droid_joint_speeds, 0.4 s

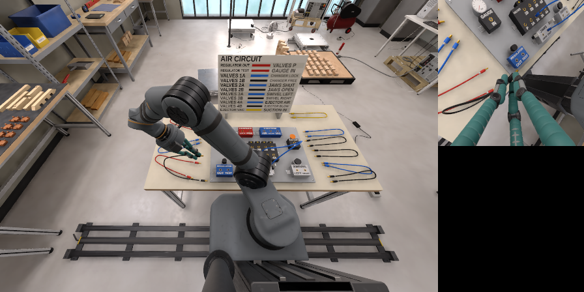R joints -22 -47 36 96 -39 90 -135, 358 279 197, 3 -49 -87, 5 -87 49, 15. Torso joints 827. Base. Head 0 57. Camera 10 169 816, 54 0 -84, 0 -100 0

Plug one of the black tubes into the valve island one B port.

[-0.17, 0.22, -0.36, -0.23, -0.35, 0.76, -0.51, 1.00, 0.000, 0.000, 0.000, 0.000, 0.00, 0.00]
